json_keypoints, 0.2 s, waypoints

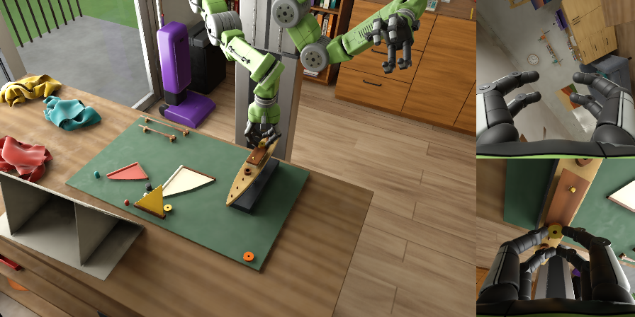R 400 197 156, -6 -3 -100, 40 -92 1, 18, tips 18 -17 146, 18 17 146, -18 6 142, -18 -6 142. L 342 480 492, 100 0 -9, -8 50 -86, 46, tips 18 31 131, 18 -31 131, -18 -31 131, -18 31 131. Base. Camera 1243 534 935, -65 -32 -69, -45 89 1
{"right": {"points": [406.2, 200.7, 275.7, 391.9, 214.3, 155.8, 407.1, 179.6, 156.1], "thumb": [18.2, -17.3, 146.1], "index": [18.4, 16.5, 145.5], "middle": [-18.4, 5.9, 142.1], "ring": [-18.4, -6.1, 142.1]}, "left": {"points": [222.2, 480.5, 503.6, 339.0, 496.8, 463.8, 344.4, 464.0, 520.9], "thumb": [18.0, 31.2, 130.6], "index": [18.4, -30.9, 130.9], "middle": [-18.4, -30.5, 130.7], "ring": [-18.4, 30.7, 130.6]}, "base": [0.0, 0.0, 0.000]}

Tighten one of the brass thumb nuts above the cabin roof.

{"right": {"points": [406.6, 205.5, 275.9, 399.7, 216.6, 156.1, 398.0, 193.8, 156.2], "thumb": [18.2, -10.4, 144.1], "index": [18.4, 7.5, 143.5], "middle": [-18.4, 7.9, 143.1], "ring": [-18.4, -8.1, 143.1]}, "left": {"points": [222.1, 480.4, 503.3, 338.9, 496.8, 463.5, 344.3, 464.0, 520.6], "thumb": [18.1, 31.5, 129.7], "index": [18.4, -30.9, 131.0], "middle": [-18.4, -30.1, 130.6], "ring": [-18.4, 30.7, 130.7]}, "base": [0.4, 0.5, 0.000]}
